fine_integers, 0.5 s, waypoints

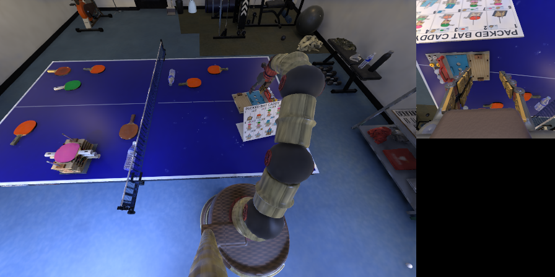R 814 -198 337, 30 5 -95, -17 99 0, 68. Base. Head -3 60. Camera 43 185 1038, 49 -2 -87, -5 -100 0
81370,-19775,33736,-2423,28192,388,6767,0,0,0,-497,10521

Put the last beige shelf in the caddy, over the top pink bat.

81458,-19809,33622,-2425,28232,401,6767,3874,-439,-158,-499,10521
